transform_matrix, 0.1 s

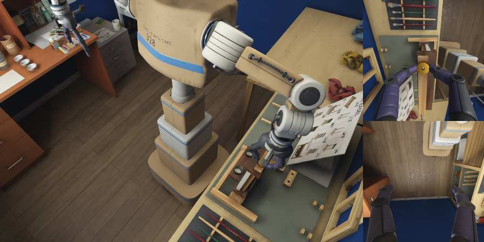R 338 -231 542, 0 0 -100, 0 100 0, 126, tips 0 -74 146, 0 74 147. L 227 577 398, 2 -12 -99, 13 -98 12, 19, tips 0 17 145, 0 -18 145. Base. Camera 643 673 1100, -41 -46 -79, -68 73 -6
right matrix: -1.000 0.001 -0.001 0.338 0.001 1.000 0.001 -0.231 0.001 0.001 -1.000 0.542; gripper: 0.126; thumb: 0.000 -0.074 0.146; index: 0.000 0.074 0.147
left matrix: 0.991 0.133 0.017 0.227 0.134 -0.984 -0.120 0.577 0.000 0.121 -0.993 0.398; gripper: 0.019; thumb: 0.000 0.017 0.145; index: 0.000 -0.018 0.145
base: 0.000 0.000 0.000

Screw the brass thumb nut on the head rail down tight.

right matrix: -1.000 0.001 -0.001 0.338 0.001 1.000 0.002 -0.231 0.001 0.002 -1.000 0.541
left matrix: 0.998 -0.065 0.015 0.227 -0.063 -0.991 -0.121 0.576 0.022 0.120 -0.993 0.398; gripper: 0.004; thumb: 0.000 -0.013 0.128; index: 0.000 0.024 0.118
